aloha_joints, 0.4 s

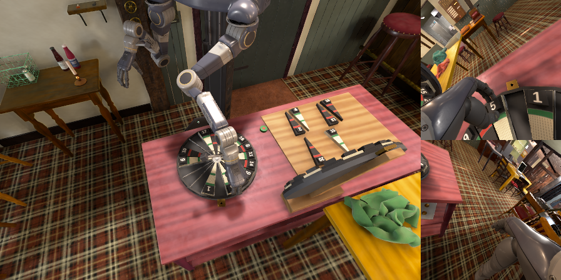R joints 91 21 -69 142 31 -107 4, 335 -267 184, 0 0 -100, 100 0 0, 96, tips 15 -12 123, 21 106 124, 4 106 125, -13 107 122, -28 104 102. L joints -20 65 92 73 -63 -44 -4, 566 432 47, 0 -1 -100, -61 -80 0, 24, tips 15 -26 124, 24 -65 126, 6 -66 126, -10 -43 56, -22 -42 50. Torso joints 600. Base. Camera 904 545 887, -49 -31 -82, -50 87 -3
[-0.354, 1.128, 1.605, 1.278, -1.105, -0.772, -0.064, 0.25, 0.015, -0.026, 0.124, 0.024, -0.065, 0.126, 0.006, -0.066, 0.126, -0.010, -0.043, 0.056, -0.022, -0.042, 0.050, 1.591, 0.375, -1.208, 2.472, 0.548, -1.871, 0.076, 1.00, 0.015, -0.012, 0.123, 0.021, 0.106, 0.124, 0.004, 0.106, 0.125, -0.013, 0.107, 0.122, -0.028, 0.104, 0.102, 0.600, 0.000, 0.000, 0.000]

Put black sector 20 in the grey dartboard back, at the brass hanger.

[-0.363, 1.159, 1.583, 1.314, -1.116, -0.815, -0.079, 0.39, 0.015, -0.020, 0.124, 0.024, -0.073, 0.126, 0.006, -0.073, 0.126, -0.010, -0.040, 0.060, -0.022, -0.041, 0.054, 1.591, 0.375, -1.208, 2.472, 0.548, -1.871, 0.075, 1.00, 0.015, -0.012, 0.123, 0.021, 0.106, 0.124, 0.004, 0.106, 0.125, -0.013, 0.107, 0.122, -0.028, 0.104, 0.102, 0.600, 0.000, 0.000, 0.000]
